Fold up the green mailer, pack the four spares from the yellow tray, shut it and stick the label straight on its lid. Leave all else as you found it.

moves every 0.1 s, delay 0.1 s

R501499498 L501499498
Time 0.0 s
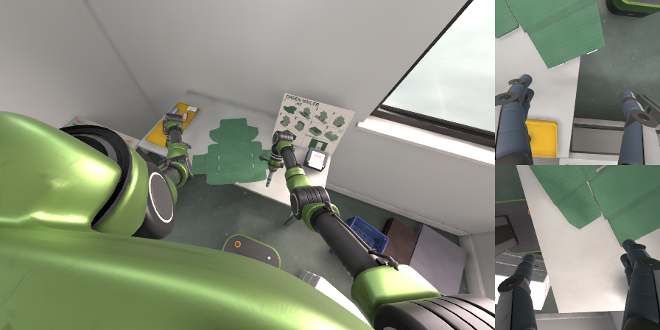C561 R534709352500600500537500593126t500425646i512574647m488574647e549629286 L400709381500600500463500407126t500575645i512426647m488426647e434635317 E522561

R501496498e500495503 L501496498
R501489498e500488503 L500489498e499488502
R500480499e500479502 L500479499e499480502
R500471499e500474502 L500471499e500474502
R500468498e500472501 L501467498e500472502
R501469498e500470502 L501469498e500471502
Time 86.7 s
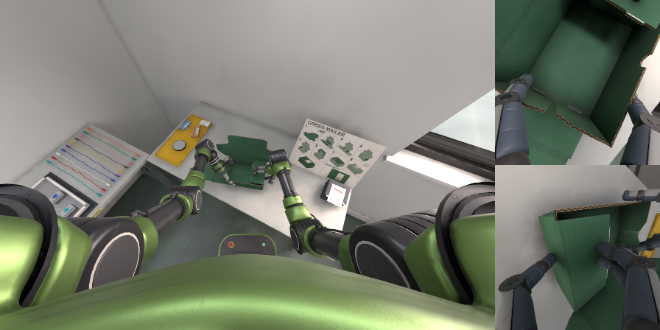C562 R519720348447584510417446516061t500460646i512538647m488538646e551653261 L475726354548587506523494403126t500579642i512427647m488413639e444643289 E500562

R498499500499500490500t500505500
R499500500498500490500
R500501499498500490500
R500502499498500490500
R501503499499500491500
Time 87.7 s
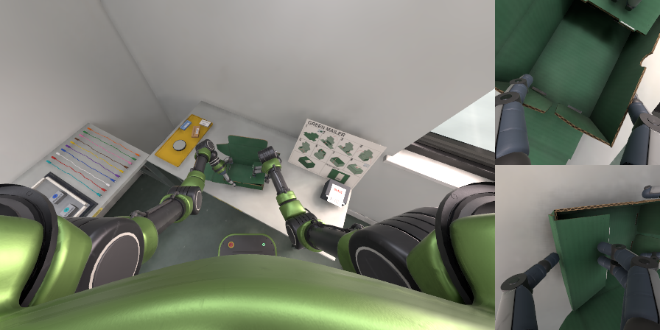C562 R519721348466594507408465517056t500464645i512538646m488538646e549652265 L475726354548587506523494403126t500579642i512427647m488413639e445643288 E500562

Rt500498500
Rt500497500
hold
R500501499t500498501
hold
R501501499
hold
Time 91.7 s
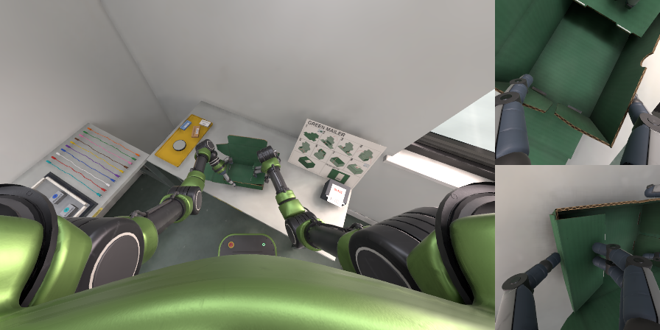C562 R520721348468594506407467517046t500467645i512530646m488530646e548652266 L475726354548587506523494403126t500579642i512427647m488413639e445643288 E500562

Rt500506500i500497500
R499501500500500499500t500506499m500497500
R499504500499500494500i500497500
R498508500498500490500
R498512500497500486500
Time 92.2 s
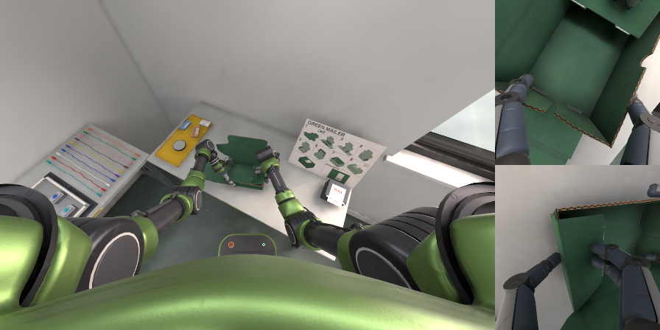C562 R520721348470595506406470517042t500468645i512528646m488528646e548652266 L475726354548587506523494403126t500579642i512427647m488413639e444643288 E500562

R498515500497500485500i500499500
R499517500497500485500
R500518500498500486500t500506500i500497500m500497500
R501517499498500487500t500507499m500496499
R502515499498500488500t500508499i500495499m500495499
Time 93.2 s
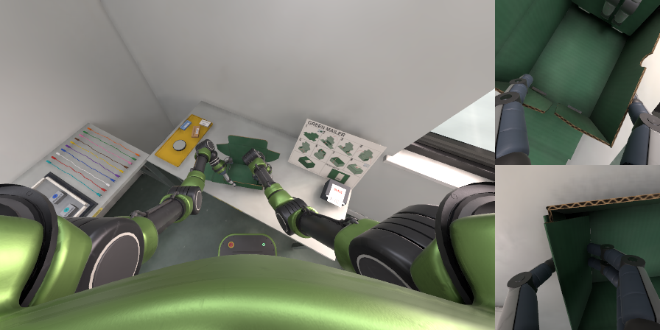C562 R521730348498600501402498518029t500475644i512522645m488522645e540648276 L475726354548587506523494403126t500579642i512427647m488413639e445643288 E500562

Rt500511498i500493499
R500502499t500512497i500492498m500492498
R501505499500500499500t500513497
R503507498t500513496i500492497m500491497
R504507498500500501500t500513496i500491497
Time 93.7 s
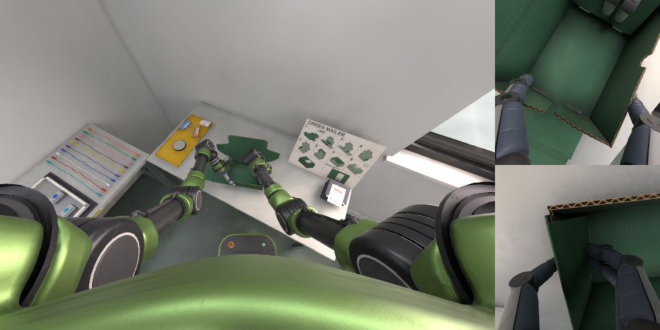C562 R521730348498600501402498518025t500477644i512520646m488520645e540648276 L475726354548587506523494403126t500578642i512427647m488413639e444643288 E500562

R506506498500500505500t500513496m500490497
R507504498501500509500t500514496i500489497m500489497
R507503498502500511500t500514496i500488497m500488497
R507501497502500512500i500487496m500487496
R506500498503500512500t500513496i500485495m500484495
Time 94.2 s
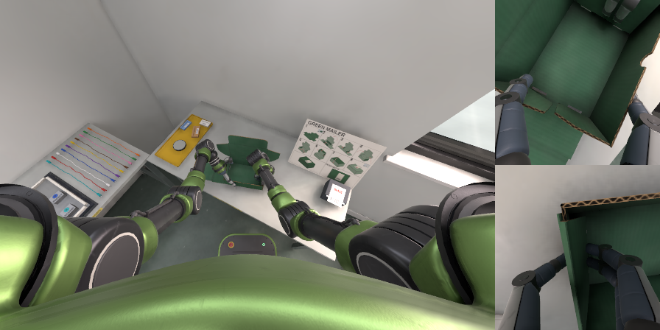C562 R523731347490600502402490518019t500483642i512519646m488519646e543649274 L476726354548587506523494403126t500578642i512427647m488413639e445643288 E500562

R505500498502500512500i500483494m500482494
R504499498502500511500t500512496i500482494m500481493 L501502497
Rt500513495i500481493m500481492
Rt500514495i500481493m500480492
hold
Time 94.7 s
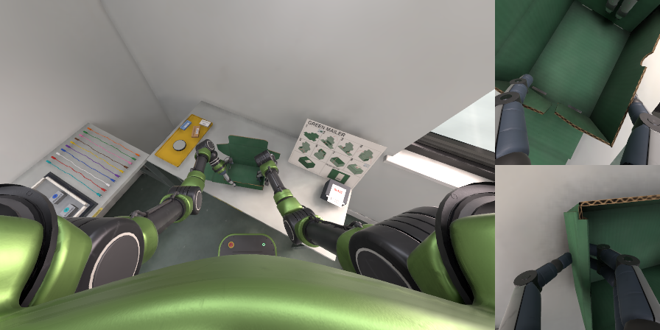C562 R524731347477597504404477517014t500486642i512517646m488517646e547651269 L476726354548587506523494403126t500578642i512427647m488413639e445643288 E500562

Rt500515494i500480492m500480491
hold
hold
R499501500499500494500
R498501500498500487500
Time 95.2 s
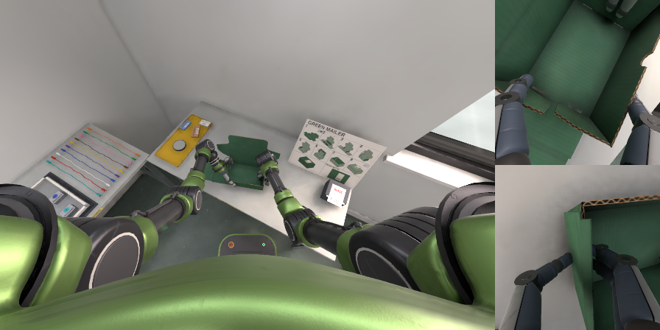C562 R524731347477597504404476517011t500486642i512515646m488515646e547651268 L476726354549587506523494403126t500578642i512427647m488413639e445643288 E500562

R496502500497500482500
R496502500497500481500
R498502500498500488500
R500502499499500497500t500515495i500486493m500485493
R502501499501500505500
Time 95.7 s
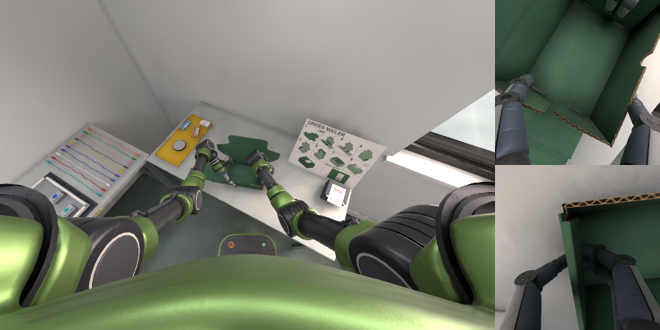C562 R524732347497600501402496518008t500486642i512512645m488512644e542648274 L476726354548587506523494403126t500578642i512427647m488413639e445643288 E500562

R503501499502500510500
R503500499502500512500
R502499499502500513500
R501499499502500512500
R501498499503500511500
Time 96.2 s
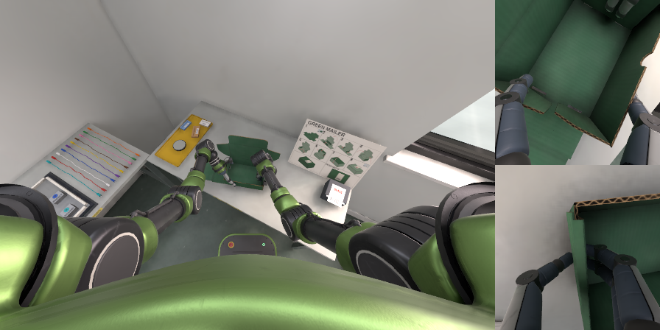C562 R524731347484599503403484518008t500487642i512513645m488513645e545650271 L476726354548587506523494403126t500578642i512427647m488413639e445643288 E500562

Rt500513495i500484493m500484492
hold
hold
hold
R499499500500500501500
hold
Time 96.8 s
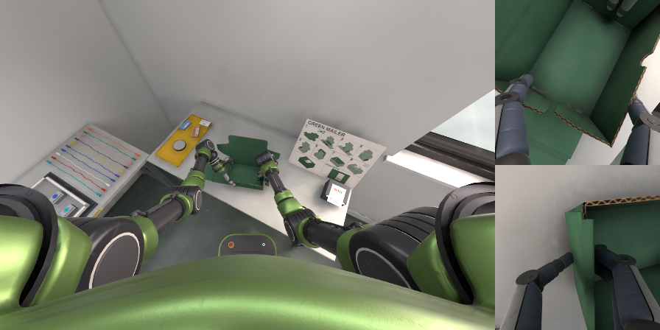C562 R524731347477597505404476518008t500487642i512513645m488513645e547651268 L475726354549587506523494403126t500578642i512427647m488413639e445643288 E500562

hold
R499501500499500494500
R497501500497500488500
R496502500496500482500
R496502500496500481500
R498502500498500487500
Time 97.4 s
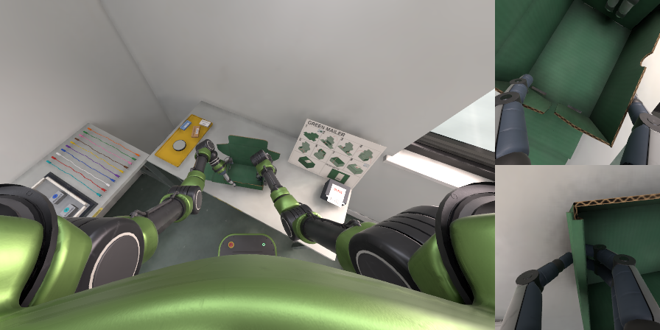C562 R524731347489599502402489518007t500487642i512512645m488512644e544650271 L475726354548587506523494403126t500578642i512427647m488413639e444643289 E500562

R500502499500500496500
R501502499501500505500
R502501499502500510500
R502501499502500512500
R502500499503500513500
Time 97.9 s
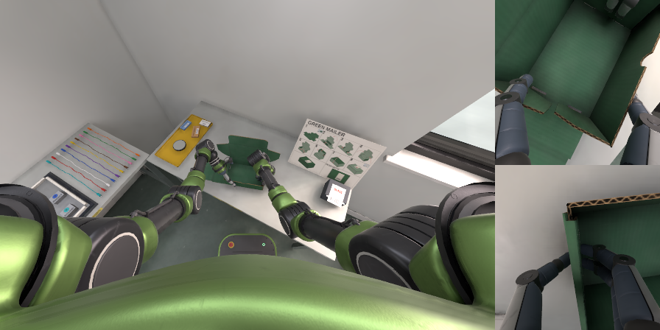C562 R524731347491600502402491518007t500487643i512511645m488511644e543649273 L476726354548587506523494403126t500578642i512427647m488413639e445643289 E500562

R501499499503500512500
R501499499502499511500
hold
R500499500501500505500
hold
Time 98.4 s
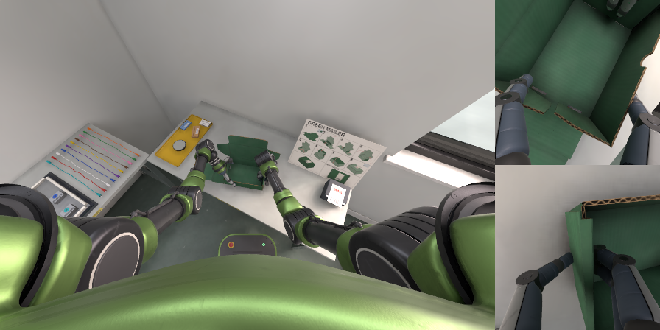C562 R524731347478597504404477517007t500487642i512511645m488512644e547651269 L475726354548587506523494403126t500578642i512427647m488413639e444643288 E500562

Rt500512496i500485492
hold
hold
L500491496503497499500
L500481494507493499500
L499472492512490499500
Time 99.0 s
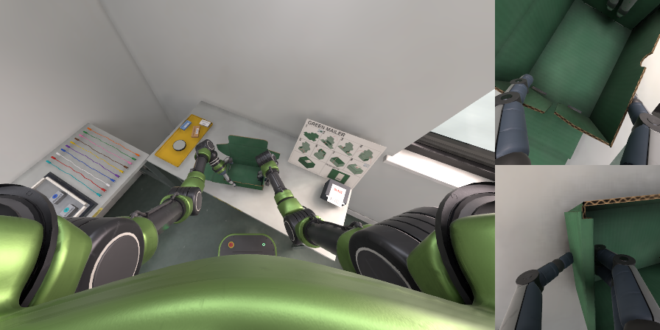C562 R524731347476597504405476518007t500487642i512511645m488512644e547651268 L475725353548587508524495403126t500578642i512427647m488413639e444643287 E500562

R500499498 L497468492516489499500t500495502i500497499
Rt500514495i500484492m500482491 L493469493519491500500t500493503
L489472495520495500500t500492503i500496498m500508504
L484477498520502500500t500493503
L480482501519508501500t500493502i499496498m501500500
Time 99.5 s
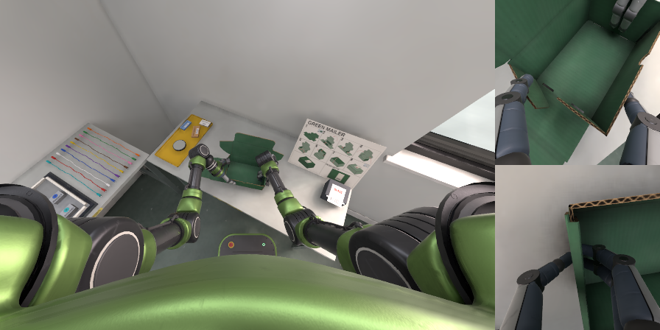C562 R524731347476597505405475518006t500488643i512510644m488511644e547651268 L473714352546583531534516407126t500573644i512428648m488420643e444651267 E500562

L476485503518513501500t500493502i499494497m501499499
Rt500515494i500484492m500483492 L476486503517515502500
L475487502517515502500
L477488502516515502500
L483491501512511501500
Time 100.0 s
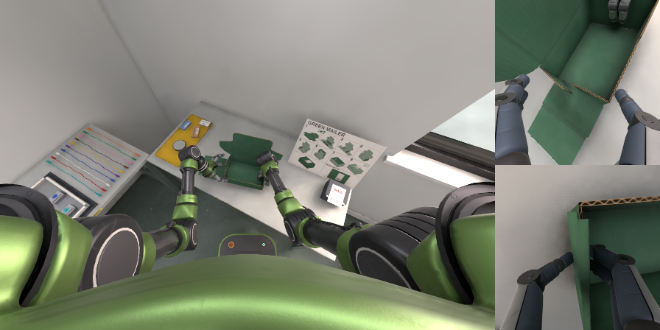C562 R524731347476597505405476518005t500488643i512511645m488510644e547651268 L464708353551575542518538410126t500567646i512423645m488419642e443653260 E500562

hold
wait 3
L500499499
hold
Lt500501500m500501500
Lt500504500i500501501m500503502
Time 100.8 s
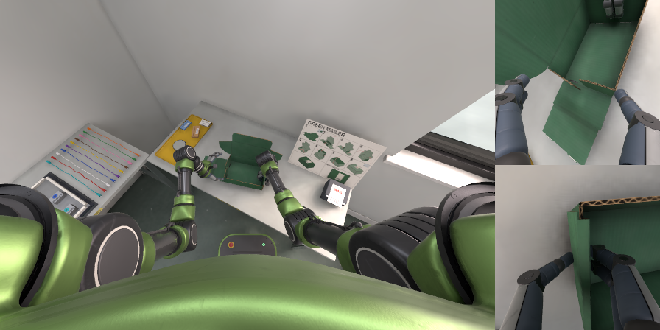C562 R524731347476597505405476518005t500488643i512511645m488510644e547651268 L461706354554572544511546412126t500566646i512423645m488419642e442653259 E500562

Lt500505501i500503502m500506504
Lt500507500m500506505
Lm500505503
Lt500503499
hold
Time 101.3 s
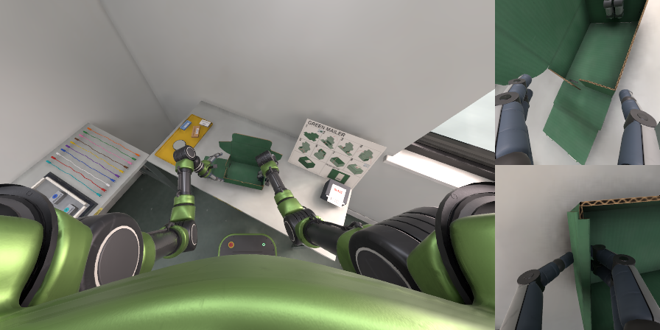C562 R524731347476597505405476518005t500488643i512511645m488510644e547651268 L461706354554572544511546412126t500575646i512426647m488426646e442653259 E500562

hold
R502499505500494500500 L499497496505506501500t500496500i500505500m500504500
R503499510500488500500 L498494492509513502500t500488500i500512500m500512500
R505499515500483500500 L497492488512519502500t500488500m500512500
R505500516500482500500 L497491487513521502500t500489500i500511500m500511500
R504500512500486500500 L497491487514522502500t500489500i500511500m500511500
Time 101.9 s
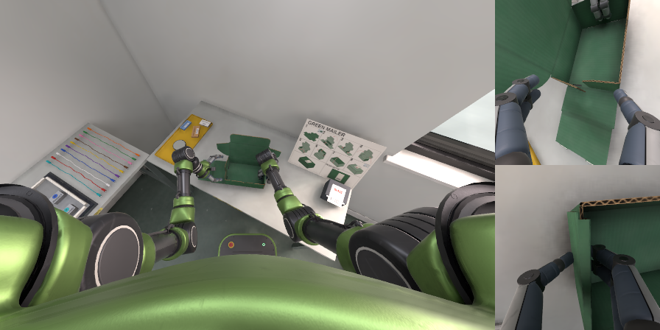C562 R525731350476597502403476506005t500488643i512511645m488510644e547650270 L460705351559569543499553415109t500563646i512437647m488438647e442653258 E500562

L497492487514521502500t500489500i500511500m500512500
L498494490510515502500t500489500i500511500m500511500
L499496493506509501500t500489500i500511500m500511500
Lt500489500i500511500m500512500
Lt500490500i500511500m500510500
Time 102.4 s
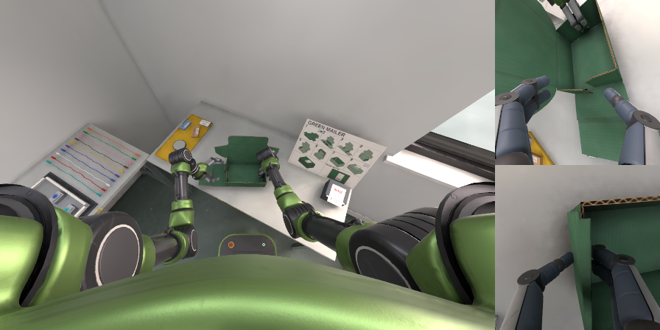C562 R525731352476597499403476497005t500488643i512511645m488510644e546650273 L460702348566564538480564426078t500548646i512453647m488453647e443654254 E500562

Lt500497500i500502500m500503500
Lt500498500i500502500m500502500
Rt500512496i500484493m500484492 L503499498501501500500t500497500i500502500m500502500
R500501499t500509498i500487494m500486493 L519499495504506501500t500497500i500503500
R500504499t500507499i500489495m500488495 L537498491508513501500t500496499i500503499m500503499
R500506499t500506499i500490495m500489495 L551498488511518501500t500499500i500502500m500501500
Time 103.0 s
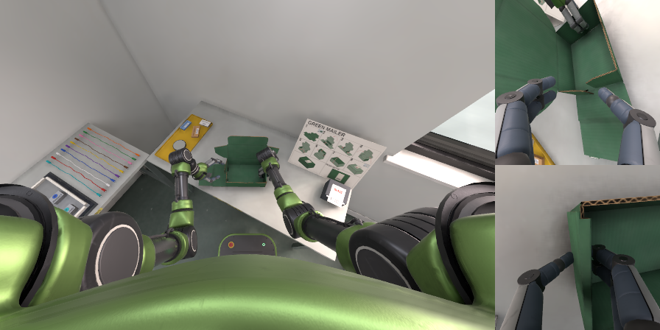C562 R525731352476597499403476497005t500488643i512511645m488510644e546650273 L461702347567564538479566427062t500540646i512460647m488461647e443654254 E500562

R501508499500500501500t500505499i500491496m500490496 L557497488513521501500i500501500
Ri500492496m500491496 L558497493513522501500t500501500
Rt500504499i500492497 L556497500513522501500
Ri500493498m500493497 L553497510513522501500
Ri500494498 L550497520513523501500
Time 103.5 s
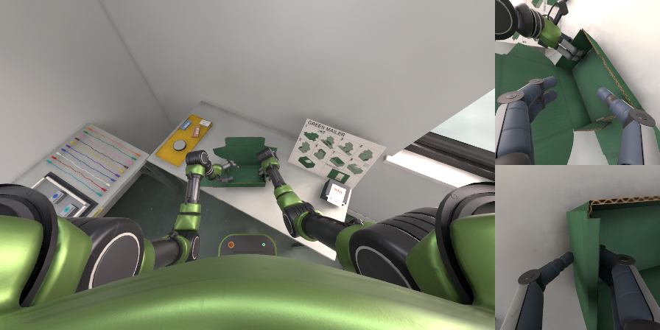C562 R525732353476597500403476497005t500487644i512510644m488510644e546649274 L482701345575560529461575447060t500539646i512462647m488462647e445654252 E500562

L546496530513523501500
Rt500503499 L543496538513523501500
L542497545513522501500
L544498547513521501500
Rm500494498 L550501542512517499500
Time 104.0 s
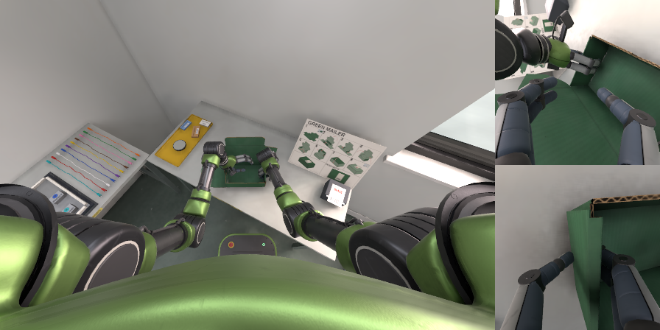C562 R525733353476597499403476497006t500487644i512510644m488510644e546649274 L500700356581557515447581475060t500539646i512462647m488462647e449651267 E500562

L557506533511511497500
L563511523509505495500
L564514515507501494500
L548511508
L528506503
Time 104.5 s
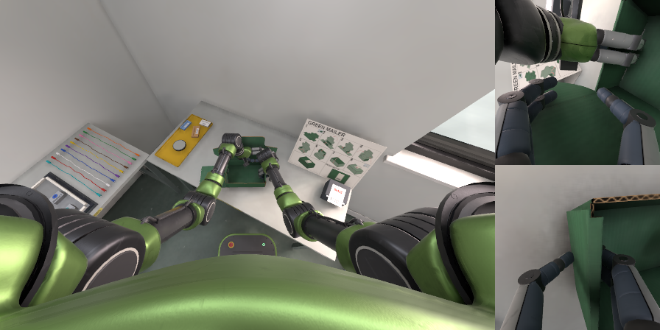C562 R525733353476597499403476497006t500487644i512510644m488510644e546649273 L521703369585552509448585495060t500539646i512462647m488462647e457645283 E500562

hold
hold
hold
L500500499
L500500499500499500500
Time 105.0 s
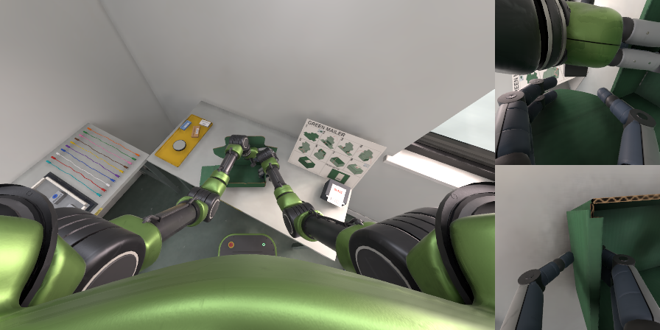C562 R525733353476597499403476497006t500487644i512510644m488510644e546649273 L528704370586550511450587496060t500539646i512462647m488462647e460643285 E500562

L500501498500498500500
L499501496500497500500
hold
hold
hold
hold
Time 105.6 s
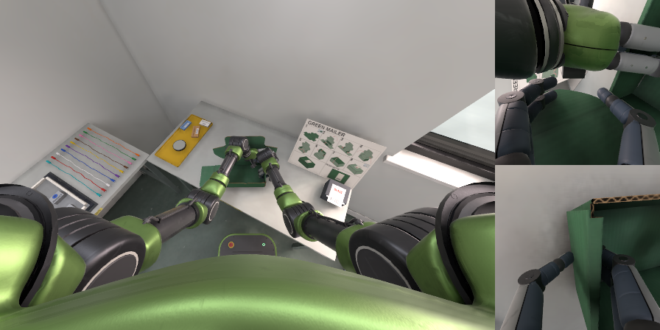C562 R525733353476597499403476497006t500487644i512510644m488510644e546649273 L528705369586550513450587494060t500539646i512462647m488462647e459644283 E500562

L500505500
L499510500
L498516500
L497519500
Rt500505499 L496521499
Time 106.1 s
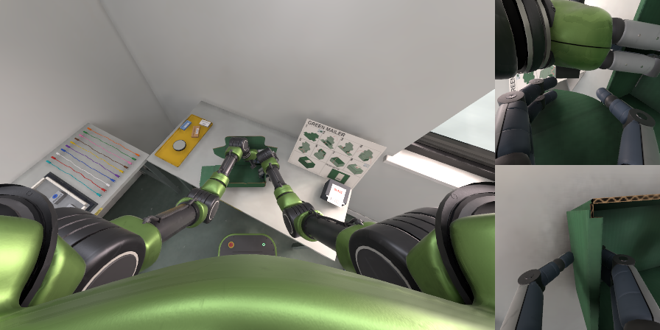C562 R525733353476597499403476497005t500487644i512510644m488510644e546649273 L528708370586550513450587495057t500536645i512462647m488462647e460644284 E500562

L496523499t500507501
L497519499t500513502
L498515499t500519503
Lt500526504
Lt500530505
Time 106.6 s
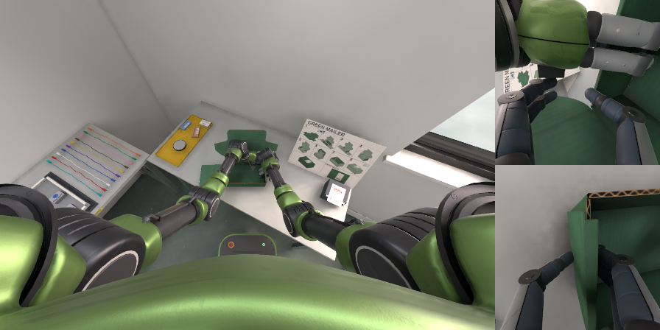C562 R525733354476597500403476497005t500487644i512510644m488510644e546649275 L527712370586550513450587495040t500519641i512462647m488462647e460643287 E500562

Lt500533505
Lt500537504
Lt500540503
Lt500543502
Lt500544501
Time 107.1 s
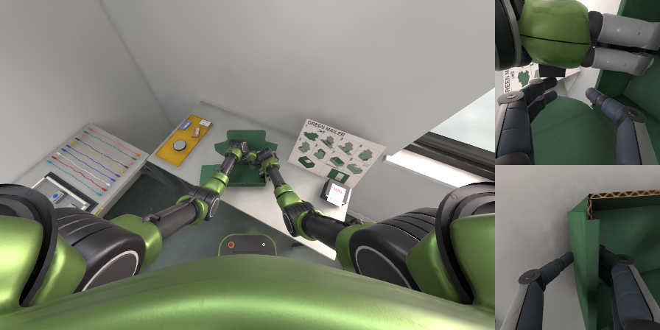C562 R526733354476597500403476497005t500487644i512510645m488510644e546649275 L526712371586550513450587494042t500521642i512462647m488462647e460643287 E500562

Lt500547500
Lt500548499
hold
Rt500506498m500493498
hold
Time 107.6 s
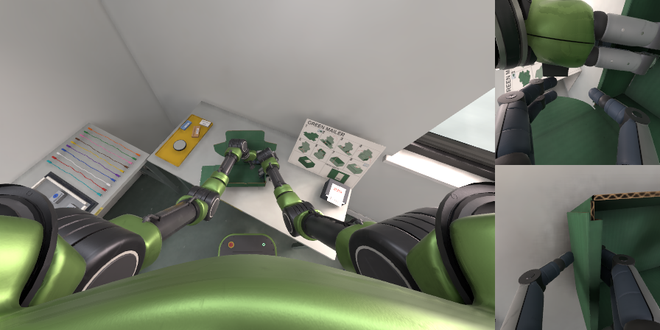C562 R526733354476597500403476497005t500487644i512510645m488510644e546649276 L527711371585550514450586494046t500525643i512462647m488462647e460643287 E500562

hold
hold
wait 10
Ri500494499m500493497
hold
hold
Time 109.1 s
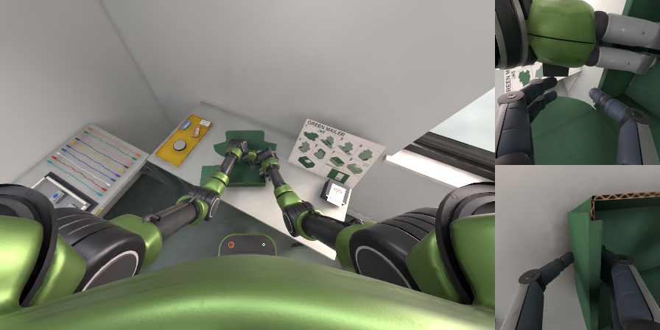C562 R525733354476597500403476497005t500487644i512510645m488510645e546649275 L527711371585550514450586494047t500526643i512462647m488462647e460643287 E500562

Rt500507498i500493498m500492497
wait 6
R500501499t500506498i500495498m500494498
R500500499t500502499i500498499m500498499
R500498499t500499500i500501500m500501500
R501497499t500498500i500502500m500502500
R501496500t500497500i500503500m500503500
R501496502t500496500i500504500m500504500
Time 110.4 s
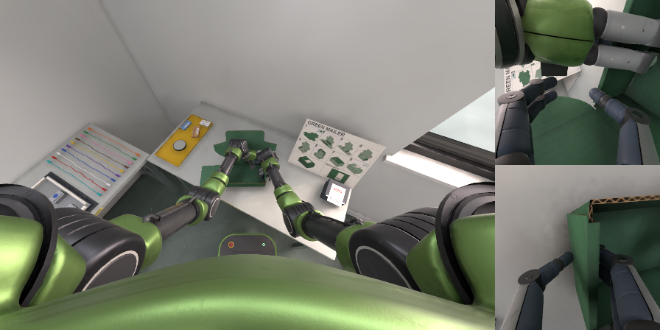C562 R525732354476597500403476497008t500486645i512511646m488511645e546649275 L527711371585550514450586494047t500526643i512462647m488462647e460643287 E500562

Rt500491500i500510500m500509500
Rm500509501
hold
R500501501m500504501
Ri500502500
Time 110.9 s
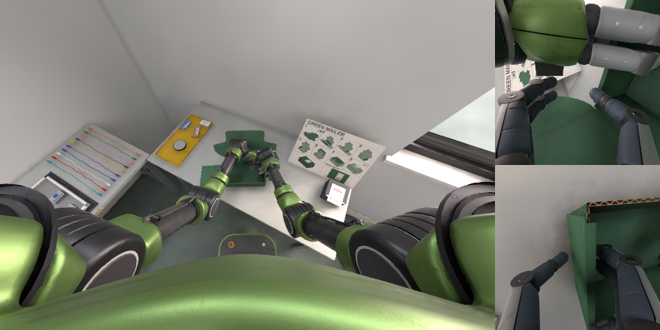C562 R526731354476597500403476497027t500477645i512521646m488521646e546650275 L527710371585550514450586495048t500527643i512462647m488462647e460643288 E500562

hold
Rm500501500
hold
R501502503
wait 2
R500502503
hold
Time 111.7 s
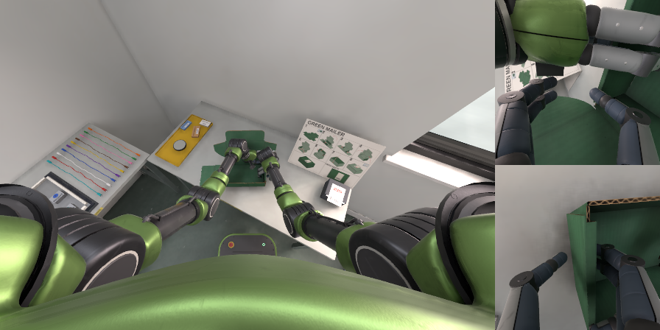C562 R526731354476597499403476497029t500476645i512523646m488523647e546649275 L527710371585550514450586495048t500527643i512462647m488462647e460643288 E500562

hold
hold
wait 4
R501482501
R501464501
R501447501
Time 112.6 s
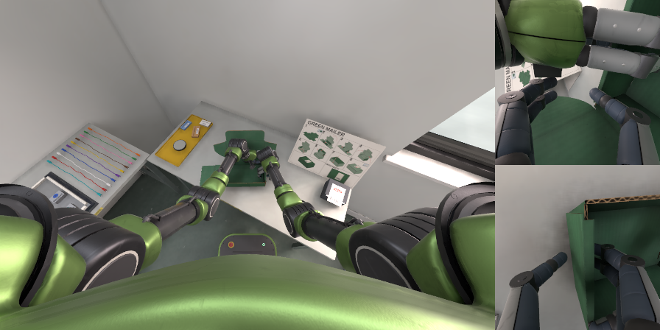C562 R525729354476597500403476497029t500476645i512523646m488523647e546649275 L527710371585550514450586495048t500527643i512462647m488462647e460643287 E500562

R502445501500500499500
R508458499500501496500
R514478497500501492500
R516498496499501491500
R514511498499501492500
